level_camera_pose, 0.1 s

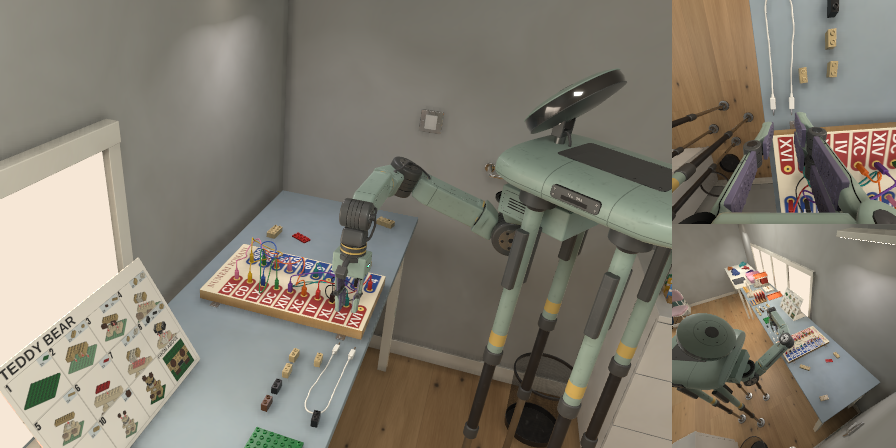R 90 817 1125, 0 100 -5, -93 2 38, 26. Base. Camera 1749, 3 47 88, 100 -7 0
R523704531500600495407502538026 B500500500

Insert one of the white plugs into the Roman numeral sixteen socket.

R526715525506599510408501539026
